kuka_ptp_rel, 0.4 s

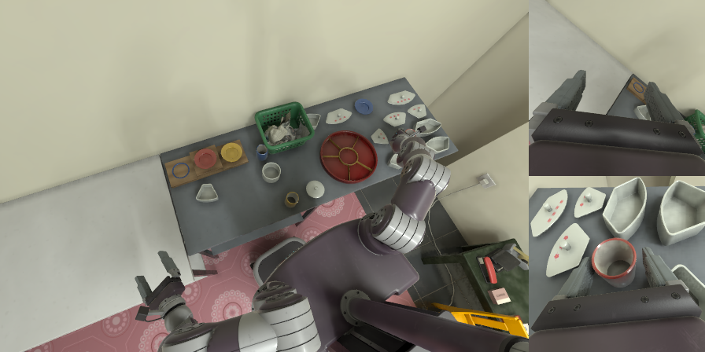R joints 63 75 43 28 39 -24 154, 302 -779 42, 13 -81 -58, -99 -16 0, 78. L joints 73 0 77 94 -68 -71 -151, 342 446 273, 95 13 -28, 22 -92 33, 94. Torso joints 834. Base. Camera 170 193 1092, 28 -22 -93, -53 -85 4

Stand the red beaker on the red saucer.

R: PTP_REL {A1 0.04, A2 1.10, A3 -1.05, A4 -0.41, A5 0.45, A6 0.30, A7 -0.53}
